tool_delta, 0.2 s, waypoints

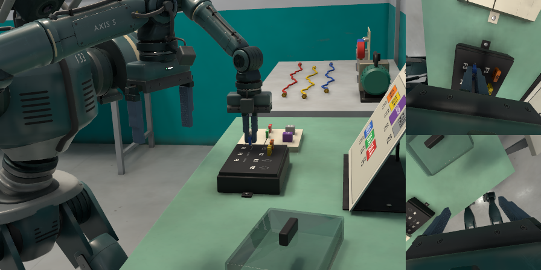R -82 242 929, 0 100 0, -65 0 -76, 110. L 103 404 1397, 0 100 0, 97 0 -24, 8. Base. Camera 486, -2 27 96, 100 6 0

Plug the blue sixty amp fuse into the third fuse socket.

R500500500 L500503505500500500492 B500500500
